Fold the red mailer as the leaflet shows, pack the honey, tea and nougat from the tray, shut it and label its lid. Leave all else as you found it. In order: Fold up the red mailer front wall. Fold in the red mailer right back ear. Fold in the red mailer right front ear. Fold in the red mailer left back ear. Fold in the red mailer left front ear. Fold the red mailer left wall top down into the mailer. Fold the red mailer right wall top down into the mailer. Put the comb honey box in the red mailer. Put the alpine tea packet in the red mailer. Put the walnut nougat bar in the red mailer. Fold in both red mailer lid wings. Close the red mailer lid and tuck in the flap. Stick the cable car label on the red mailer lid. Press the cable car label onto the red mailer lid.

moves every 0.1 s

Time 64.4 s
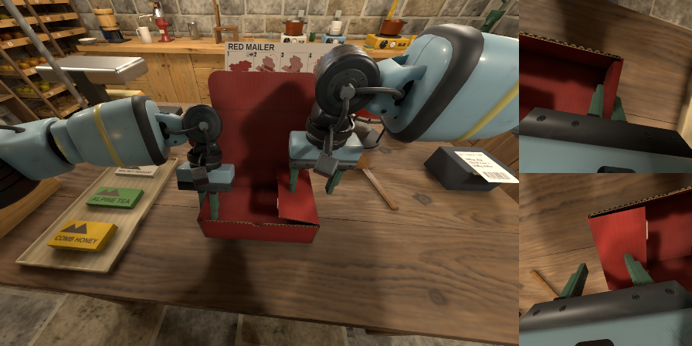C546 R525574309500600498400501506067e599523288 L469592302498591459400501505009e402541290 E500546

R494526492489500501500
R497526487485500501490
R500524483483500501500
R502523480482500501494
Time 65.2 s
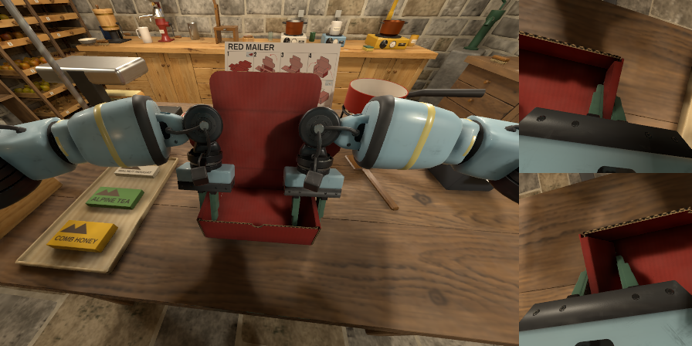C546 R524592298497591458400499506032e597539291 L470592302498591458400501506009e403541290 E500546

R504500500
R505500500500500499490
R506500499500500499490
R505499499500499499490
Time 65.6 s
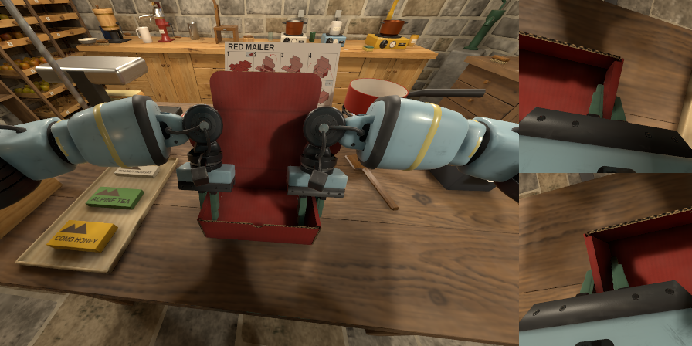C546 R525592298496591458400498506018e598539290 L470592302498591458400501506009e403541290 E500546

R505499499500499498490
R504499500500500498492
R502500500500500498494
R501500500500499499495
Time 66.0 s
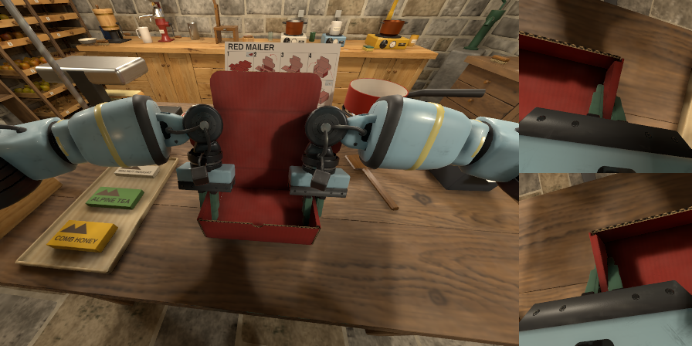C546 R526592298497590457400499506009e599539290 L470592302498591458400501506009e403541290 E500546

R501500500500499499495
hold
R501501500500500499509 L499500500500500501517
R501505500
R501509500e498500501 L500498501500500501518
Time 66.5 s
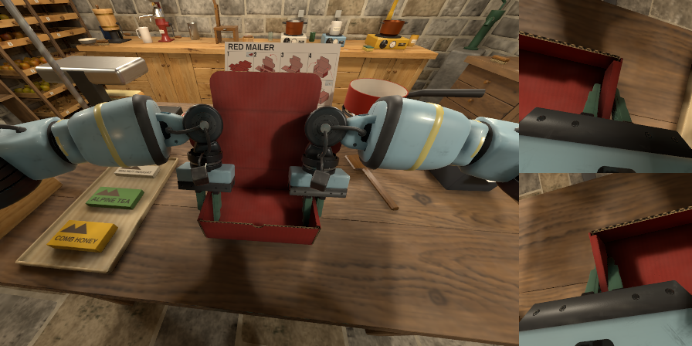C546 R526592298497591458400500506009e599539290 L469592302498591458400500506026e403541290 E500546

R500512500 L501485503506499500500
R500515499499499500500 L501472505513500499506e492476495
R501518499 L500464506518500498500
R501520498 L498462508519499499512
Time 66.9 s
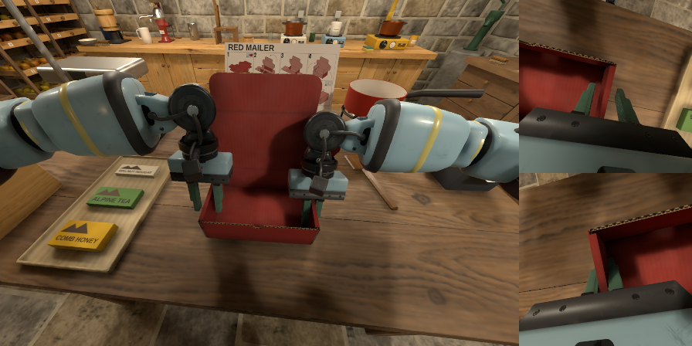C545 R526594299497592461400500506010e599539290 L470584304498596471400500506037e400532288 E500546

R501519497 L488466509517493500500
L476474511514485500515
L462483511509477501500
R500517495 L453490510505471501514e463494472
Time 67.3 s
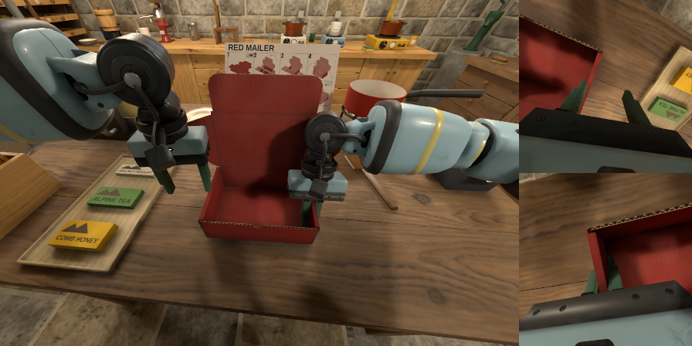C545 R526595300498593464400500505010e599539290 L462570307501600494401500490064e389525281 E500546

L451495506503468501500e464497470
L452498502502468501508e467501470
L454501497501468501500e469504469
L456504492501468501506e471507468
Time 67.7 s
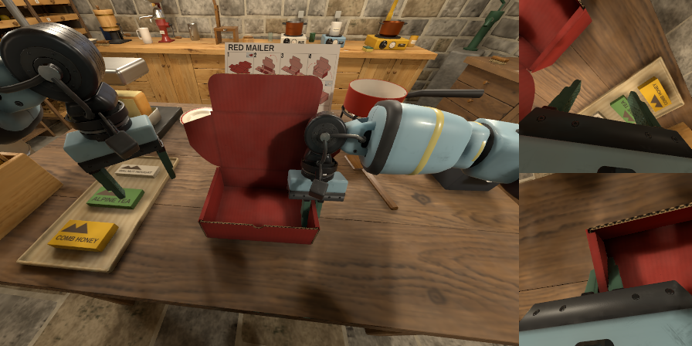C545 R526595300498594465400500505010e600539290 L439568307501600500420501440085e374525267 E500546

L459507487500468501500e473509467
L460509484500468501505e474509464
L461510482500468501500e476509462
L462509482499469500504
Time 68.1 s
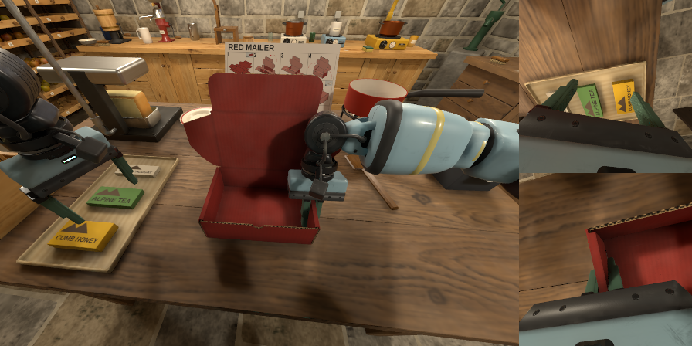C545 R526595300498594465400500505009e600539290 L421572299500600500458501409096e363529251 E500546

L466509484499472500500
L472508487500477501500
L484505493500486501500
hold
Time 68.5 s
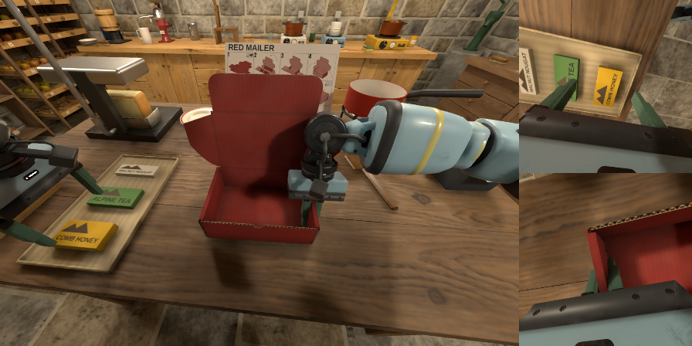C545 R526595300498594465400500505009e600539290 L409575293500600500491500400100e357534239 E500546

hold
hold
hold
hold
L500501503
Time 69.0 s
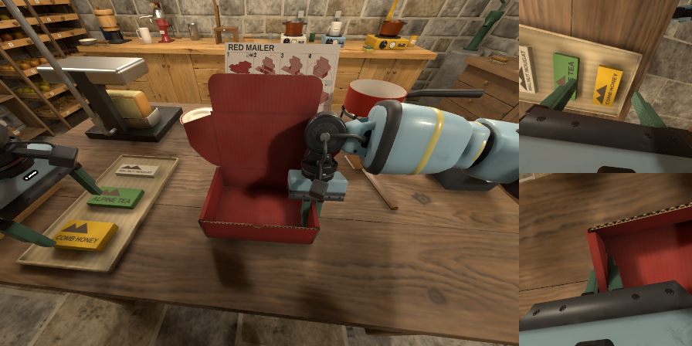C545 R526595300498594465400500505009e599539290 L409575293500600500491500400100e357534239 E500546

L500501504
hold
hold
hold
R500517495491500500510 L492514500499500500492
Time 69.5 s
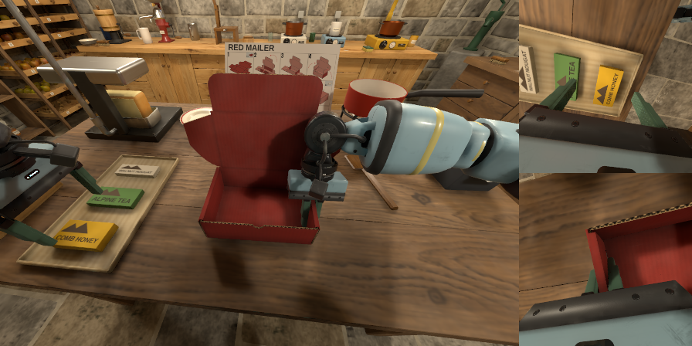C545 R526595300498594465400500505009e599539290 L409575294500600500491500400100e357534239 E500546

R500516495491500500508 L485527499499500500486
R500510495 L483533499
R500504495 L486534499500499500500
R500499495 L492531499
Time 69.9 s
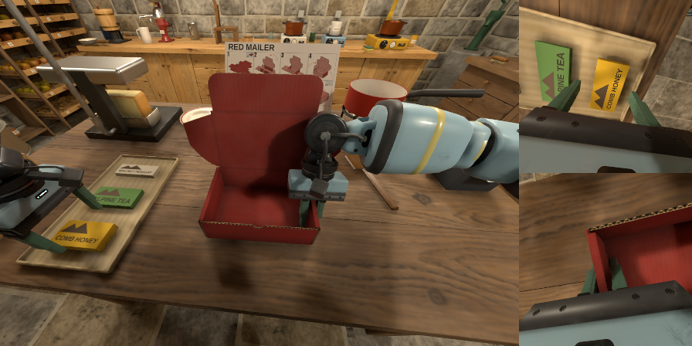C545 R526595300497593464400500506017e600538290 L403586292500600499491499400086e356539233 E500546

R500496496493499500482 L497526499501500500460
R500496497 L500515500500500500460
L500505500500500500466
R500499499498500500500
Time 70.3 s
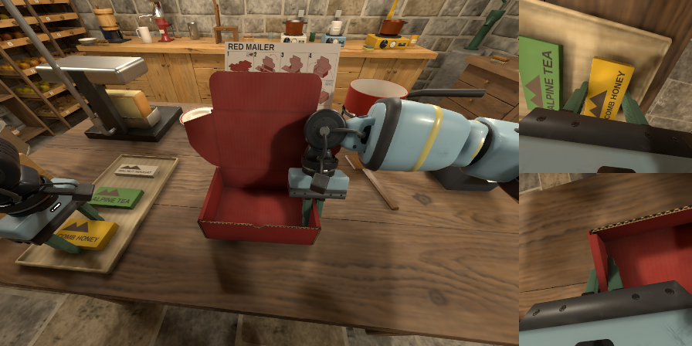C546 R526593298498591458400500505009e599539290 L402595292500600499492499400057e355540231 E500546

R500499502
R501500512
R501501524
R502501531
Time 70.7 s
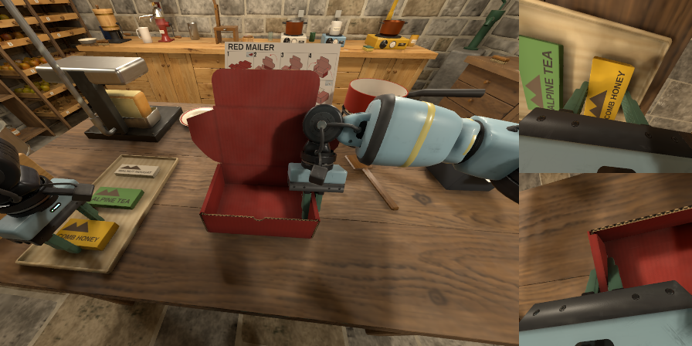C546 R527593304498590457400500505009e597539291 L402595292500600500492500400057e355540231 E500546

R502501532e486498506
R502501531e485497506
R502500527501499500515
R501500516501497500500
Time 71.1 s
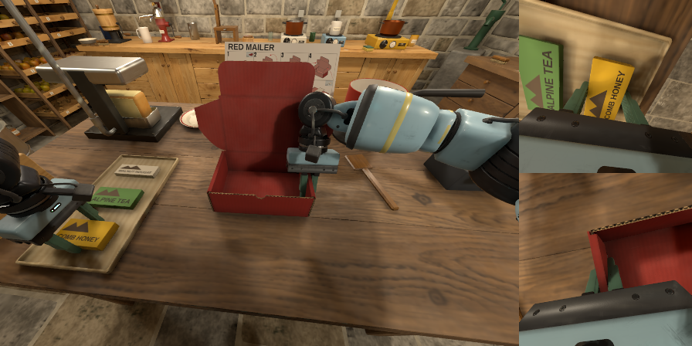C546 R527593315498590457400500505009e591539293 L402595292500600500492500400057e355540231 E500546

R501499506500495499500
hold
hold
hold
hold
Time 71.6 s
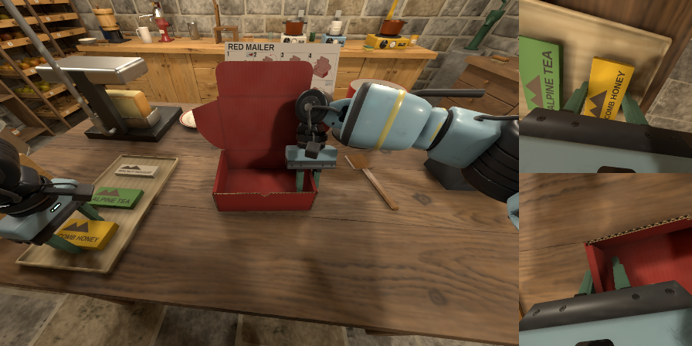C546 R527592318500590457400500500024e589539294 L402595292500600500492500400057e355540231 E500546

hold
hold
hold
L500500498
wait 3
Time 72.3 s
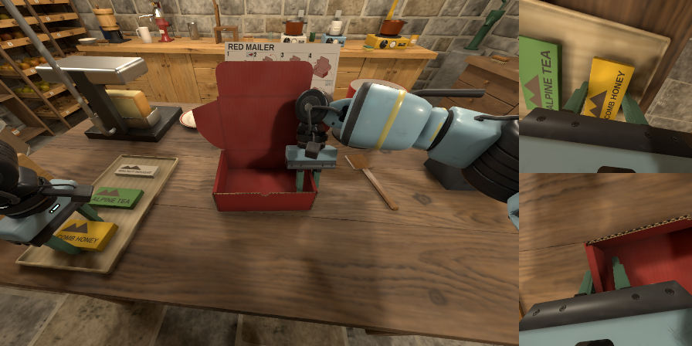C546 R527592318500590457400500500024e589539294 L402595291500600500492500400057e355540231 E500546

R505487504506499500506 L501484500
R509473508513498500513 L504468503
R507463508518499500500 L517464512500499500500
R504461506520501500504 L531470523500498500500
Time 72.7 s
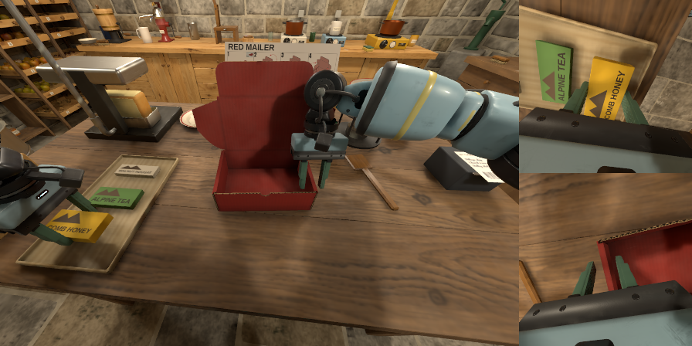C546 R530585320501595470400500499037e594532292 L403586293500600500492500400057e356538235 E500546

R512461505518506502500 L541479531500497500500e521479550
R526464503514513503503 L546485535500497500500e527477553
R540469501508520505500 L548487535500497500500
R548473499504526506500e543494468 L549488534500497500500
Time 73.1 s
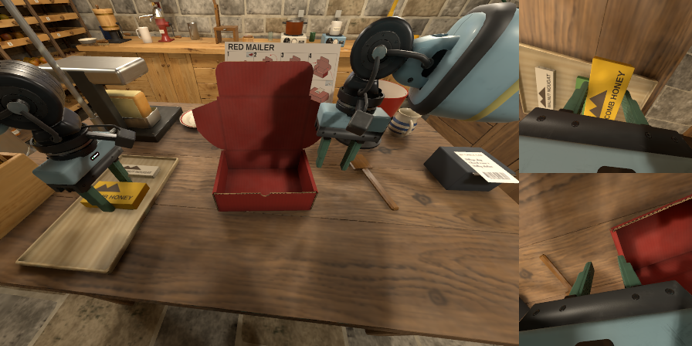C546 R540567322494600495402495517044e608524283 L424577308500600499497499400057e367529258 E500546

R547476500501529505500e537492468 L549488533501497500500
R542478500499530504500 L551489531501498500500
R536480502498531502500 L554492524501498499500
R531481503497531501500 L557495517
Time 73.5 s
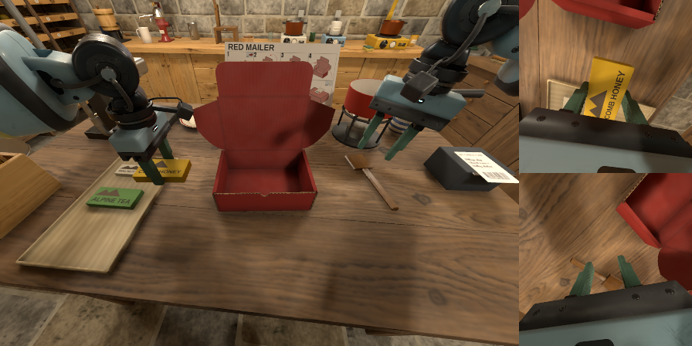C546 R558558323487599499416489554044e621522271 L443572321500600499500499400057e385525277 E500546

R528482503496530500500 L558497510e545491528
R526483503496530500500 L560499505e546491524
R523485503496528500500 L560499503e549494522
R520487502496524500500 L560500503e550497519
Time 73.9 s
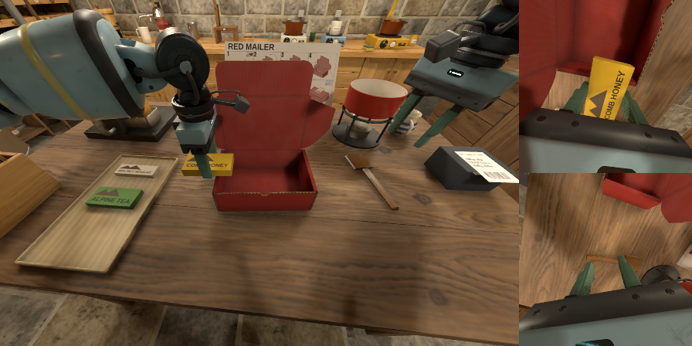C546 R571549324486599500454494588044e624519266 L472571325500600500501500400057e405521288 E500546

R511492502498514500500 L559503505e552499516
L556508506
R500500500 L542523505
L526537503
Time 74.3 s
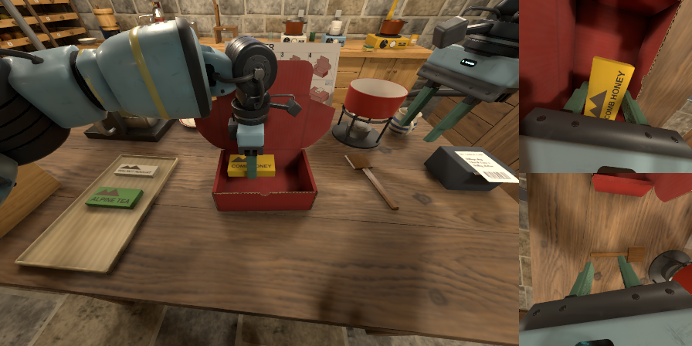C546 R574547325486599500465495594044e625519266 L495576328500600499501499400057e426523294 E500546

L511543502
L503541501
L500531500
L500521500500500500517
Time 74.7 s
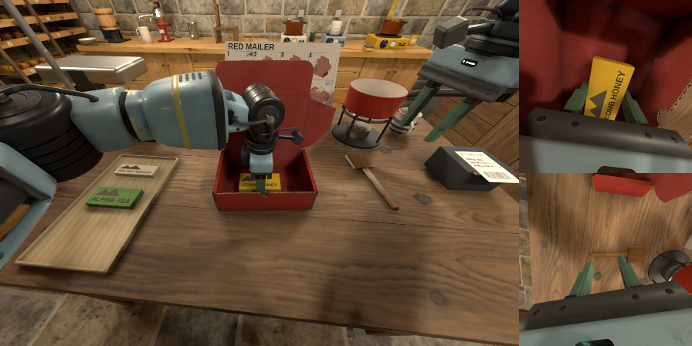C546 R574547325486599500465495594044e625519265 L499591328500600500501500400057e429532296 E500546

L500510501
hold
L499500500
hold
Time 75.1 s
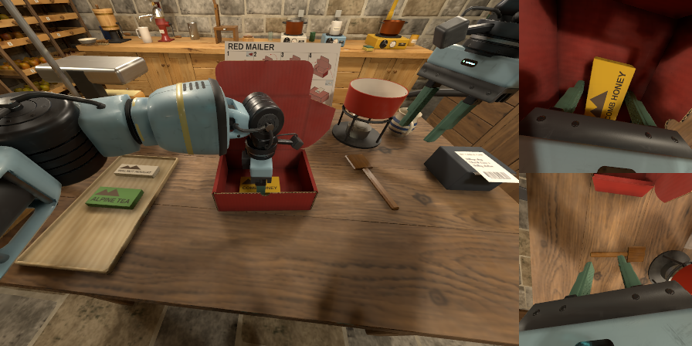C546 R574547325486599500465495593044e625519265 L499595328500600500501500400074e429533296 E500546

hold
hold
L499483500
L498465500
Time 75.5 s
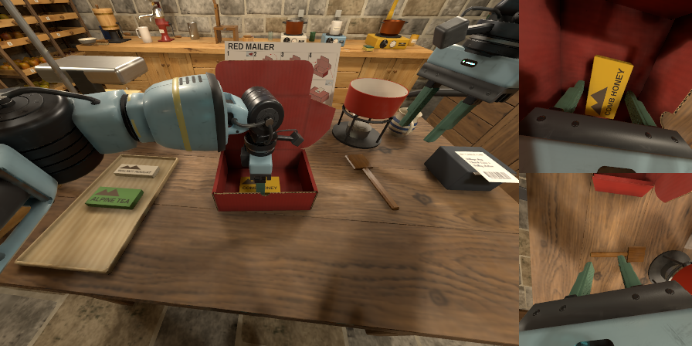C546 R574547325486599500465495593044e625519265 L498590328500600500501500400074e429532296 E500546

L496454500
L492454499e493474494
L475463497
L457476495500500500503
